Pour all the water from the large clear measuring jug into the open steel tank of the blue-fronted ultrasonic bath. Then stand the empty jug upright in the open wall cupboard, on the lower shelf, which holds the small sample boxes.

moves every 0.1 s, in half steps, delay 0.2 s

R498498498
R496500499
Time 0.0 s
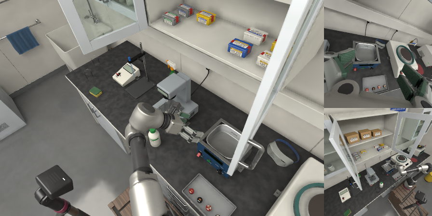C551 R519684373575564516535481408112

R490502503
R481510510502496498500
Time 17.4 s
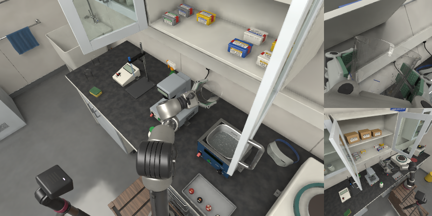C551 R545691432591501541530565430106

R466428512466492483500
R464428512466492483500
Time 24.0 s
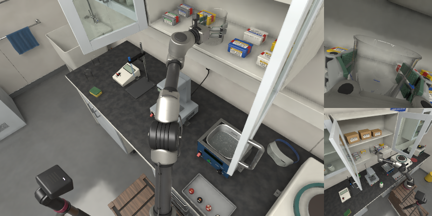C551 R555631482574508567567501426106

hold
hold
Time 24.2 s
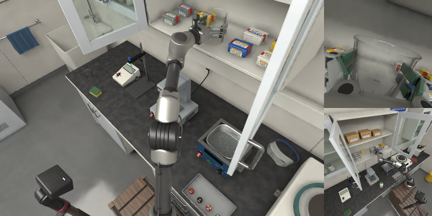C551 R555631482574508567567501426106

R498504498498500500510
hold
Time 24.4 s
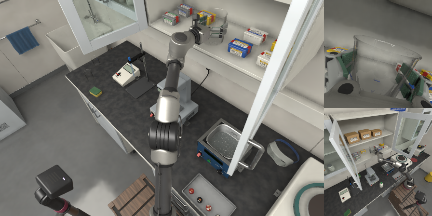C551 R555631482574508567567501426106

hold
hold
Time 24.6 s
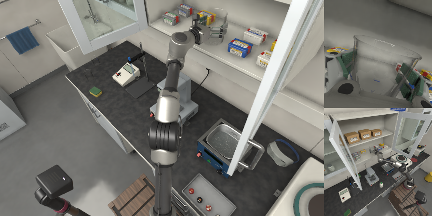C551 R555631482574508567567501426106

hold
R499494496
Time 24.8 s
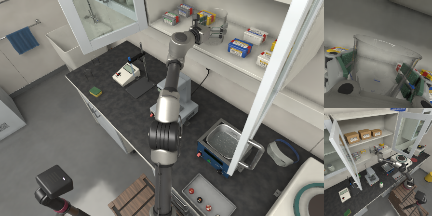C551 R555632482574509567567501426110

hold
R497496496
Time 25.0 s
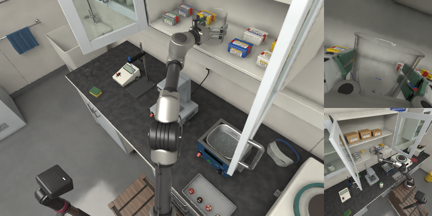C551 R555632482574509567567500426112

R493494491
R486492484
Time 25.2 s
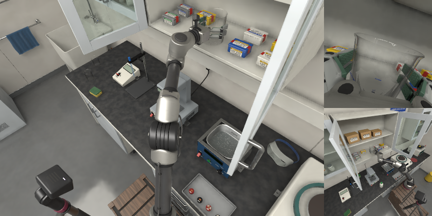C551 R555632482574509567567500426112

R479492477
R468490468
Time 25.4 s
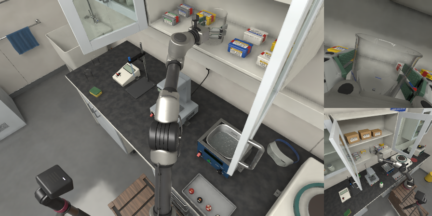C551 R555632481574509567567500426112

R457488456
R444488446
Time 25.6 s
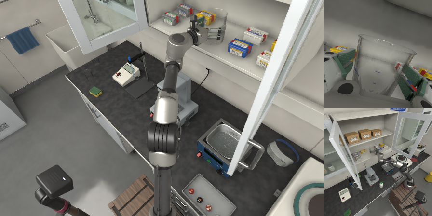C551 R552631479574509567567500426112

R435490439
R430490432
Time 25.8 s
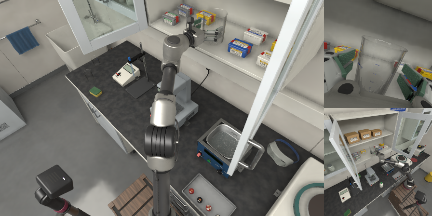C551 R547630474574508567567500426112

R428490432
R432490435
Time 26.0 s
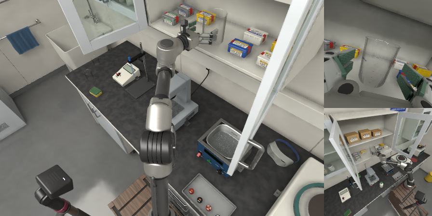C551 R540630468574508567567500426112

R437492441
R453494456
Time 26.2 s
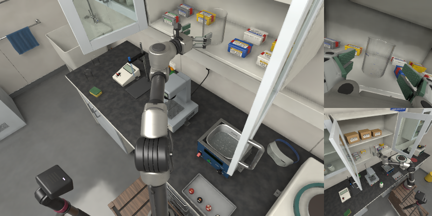C551 R533629461574508567567500426112

R471494472
R488496486
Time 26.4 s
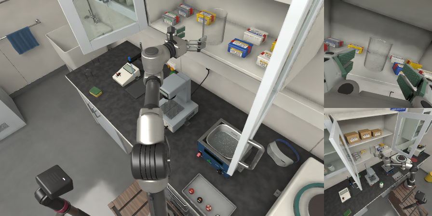C551 R526628455574508567567500426112

R493496493
hold
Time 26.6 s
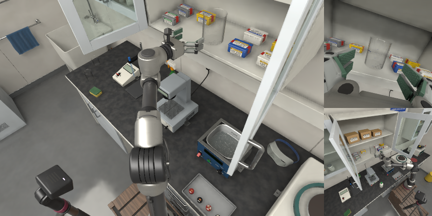C551 R524628453574509567567500426112

hold
hold
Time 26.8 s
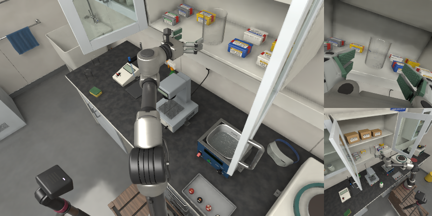C551 R524628453574509567567500426112

hold
hold
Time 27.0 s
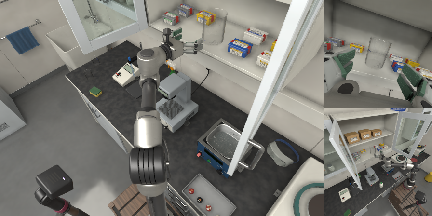C551 R524628453574509567567500426112

hold
hold
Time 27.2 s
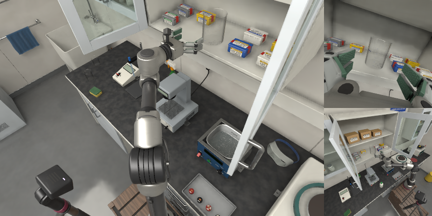C551 R524628453574509567567500426112

hold
hold
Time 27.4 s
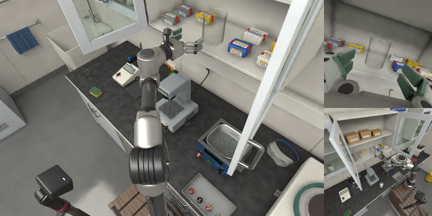C551 R524628453574509567567500426112

hold
hold
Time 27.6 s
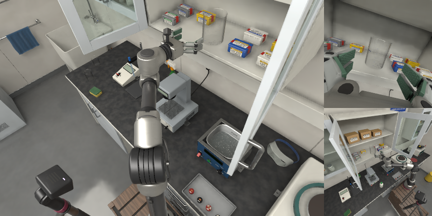C551 R524628453574509567567500426112

hold
hold
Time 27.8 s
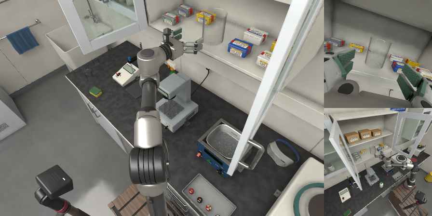C551 R524628453574509567567500426112

hold
hold
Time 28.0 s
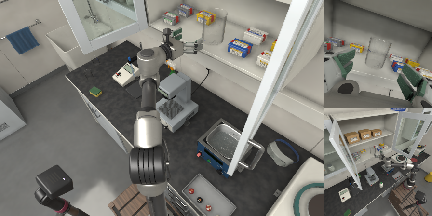C551 R524628453574509567567500426112

hold
hold
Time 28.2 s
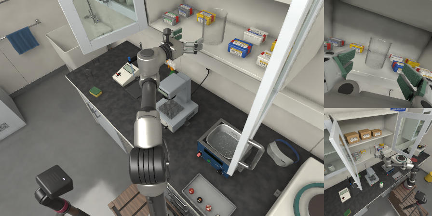C551 R524628453574509567567500426112

hold
hold
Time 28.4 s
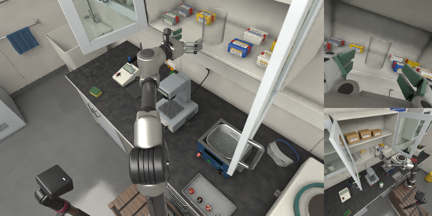C551 R524628453574509567567500426112

hold
hold
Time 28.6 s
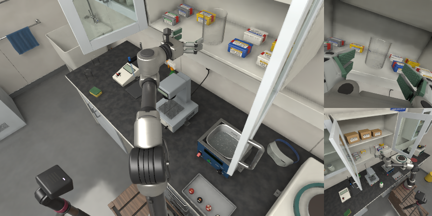C551 R524628453574509567567500426112

hold
hold
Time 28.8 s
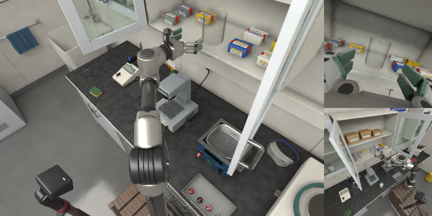C551 R524628453574509567567500426112

hold
hold
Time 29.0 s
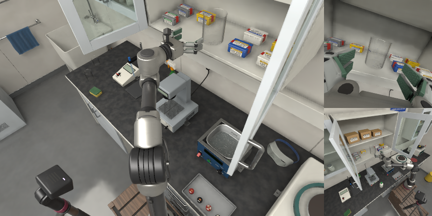C551 R524628453574509567567500426112

hold
hold
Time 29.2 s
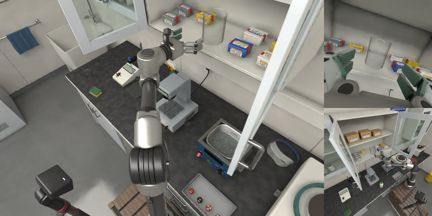C551 R524628453574509567567500426112

hold
hold
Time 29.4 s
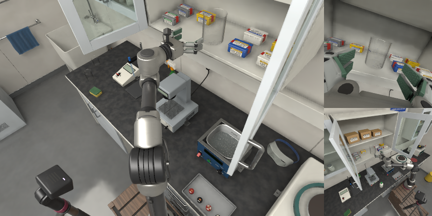C551 R524628453574509567567500426112

hold
hold
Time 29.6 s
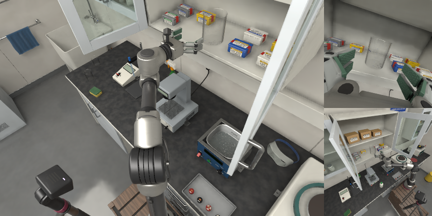C551 R524628453574509567567500426112

hold
hold
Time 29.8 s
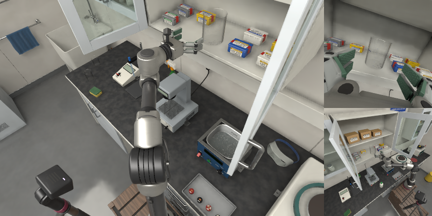C551 R524628453574509567567500426112

hold
hold
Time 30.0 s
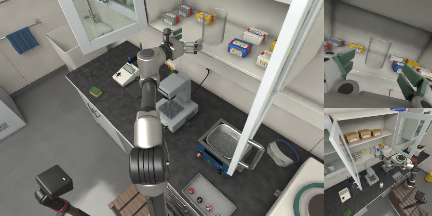C551 R524628453574509567567500426112

hold
hold
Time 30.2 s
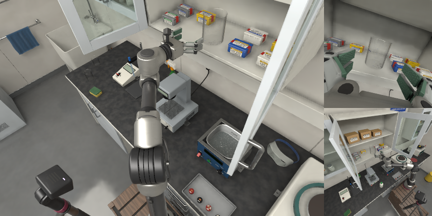C551 R524628453574509567567500426112

hold
hold
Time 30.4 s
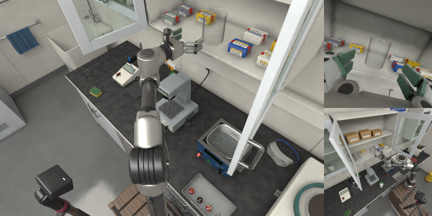C551 R524628453574509567567500426112

hold
hold
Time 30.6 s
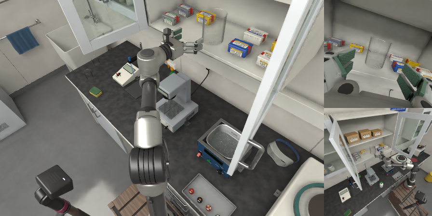C551 R524628453574509567567500426112

hold
hold
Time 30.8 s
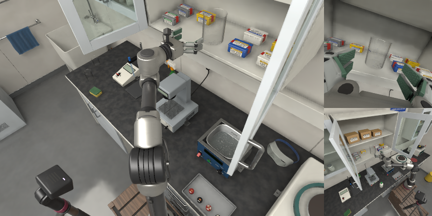C551 R524628453574509567567500426112

hold
hold
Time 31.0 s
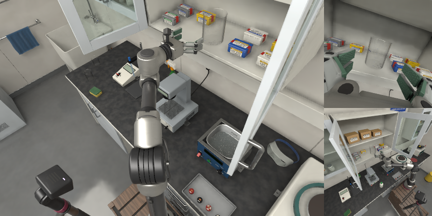C551 R524628453574509567567500426112

hold
hold
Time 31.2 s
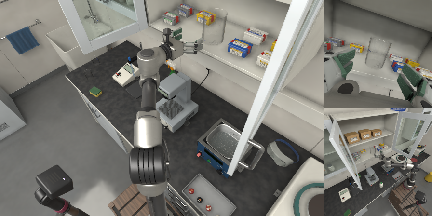C551 R524628453574509567567500426112

hold
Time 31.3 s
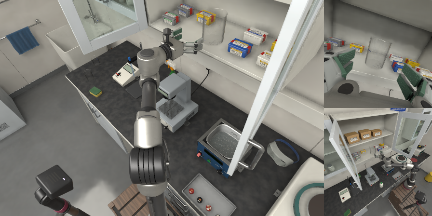C551 R524628453574509567567500426112

hold
hold
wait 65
done
